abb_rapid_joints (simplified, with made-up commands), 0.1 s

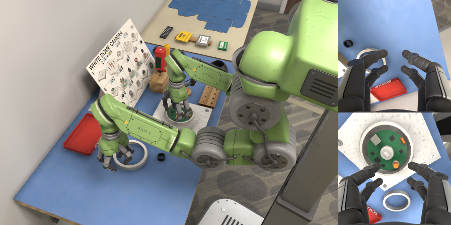R joints -27 -16 57 69 124 144 -10, 428 -20 125, -1 0 -100, -94 34 1, 53, tips 18 -35 147, 18 34 147, -18 34 147, -18 -34 147. L joints 20 -29 83 56 55 -141 -70, 434 326 169, 0 0 -100, 26 97 0, 27, tips 19 22 147, 18 -22 146, -18 -21 146, -18 22 147. Torso joints 833. Base. Camera -39 723 1042, 38 -57 -72, -82 -57 2
T_ROB_R: MoveAbsJ [-26.9,-15.9,57.4,68.7,123.5,143.7,-10.0], v10, fine, tool0;
T_ROB_R: g_MoveTo 53.2;
T_ROB_R: Set_thumb [18.4,-35.0,146.6];
T_ROB_R: Set_index [18.4,34.2,147.1];
T_ROB_R: Set_middle [-18.4,34.3,146.9];
T_ROB_R: Set_ring [-18.4,-34.1,146.8];
T_ROB_L: MoveAbsJ [20.1,-29.1,83.1,55.6,55.2,-141.3,-70.1], v10, fine, tool0;
T_ROB_L: g_MoveTo 27.4;
T_ROB_L: Set_thumb [18.7,21.7,146.7];
T_ROB_L: Set_index [18.4,-21.7,146.3];
T_ROB_L: Set_middle [-18.4,-21.1,146.3];
T_ROB_L: Set_ring [-18.4,21.6,146.6];
Set_torso [832.8];
Set_base [0.0,0.0,0.0];

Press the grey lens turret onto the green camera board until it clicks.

T_ROB_R: MoveAbsJ [-26.1,-14.9,55.0,71.3,121.8,146.0,3.0], v150, fine, tool0;
T_ROB_R: g_MoveTo 56.8;
T_ROB_R: Set_thumb [18.4,-36.5,146.6];
T_ROB_R: Set_index [18.4,36.4,147.0];
T_ROB_R: Set_middle [-18.4,36.6,146.9];
T_ROB_R: Set_ring [-18.4,-36.4,146.8];
T_ROB_L: g_MoveTo 27.5;
T_ROB_L: Set_thumb [18.7,22.5,146.4];
T_ROB_L: Set_index [18.4,-21.6,146.3];
T_ROB_L: Set_middle [-18.4,-20.7,146.4];
T_ROB_L: Set_ring [-18.4,21.4,146.6];
Set_base [0.0,0.2,0.0];
